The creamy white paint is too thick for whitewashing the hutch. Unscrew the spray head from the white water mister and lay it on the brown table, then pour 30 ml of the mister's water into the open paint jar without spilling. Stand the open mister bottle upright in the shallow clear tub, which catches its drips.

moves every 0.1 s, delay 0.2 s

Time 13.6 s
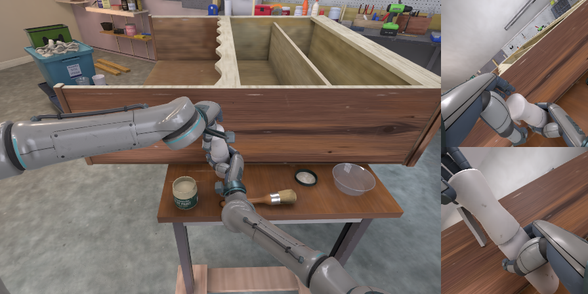C538 R501624396433507574567462564028t518525624i524570622m503566625r488572619l473579607e560610276 L501594377512591539480541411078t508499622i521406622m504406623r487405619l472406602e410559298

Lt506465495i501519499m500513499r500513500l501511502
Lt508462491i500519499m501515498r501513499
L500499501t509462491m501515498r501511499
Li498519498m501515497
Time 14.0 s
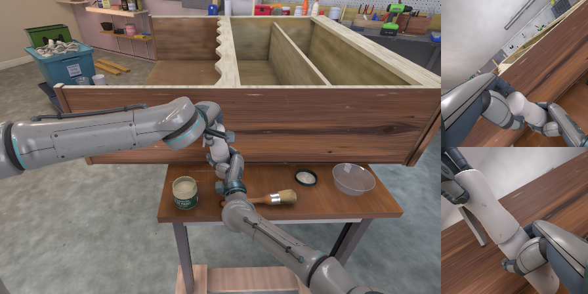C538 R501624396433507574567462564028t519525624i524571622m503566625r488572619l473579607e560610276 L501594377512592538481540411041t511478625i524419624m503424624r487426620l471421607e410559298

hold
Lt508460489
Li498516498
hold
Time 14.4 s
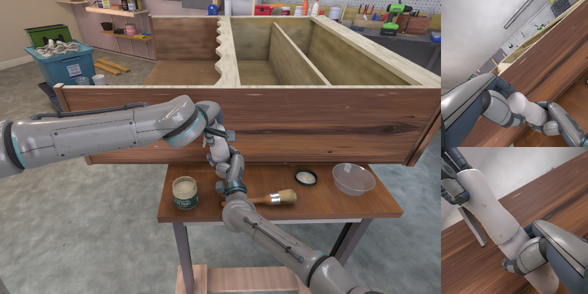C538 R501624396433507574567462564028t519525624i524570622m503566625r488572619l473579607e559610276 L501594377512592538480539410039t512479627i524422624m504427625r488437619l472426608e410558298

hold
L499500501501490495500
L499500500500479490500
L500500500498467485500
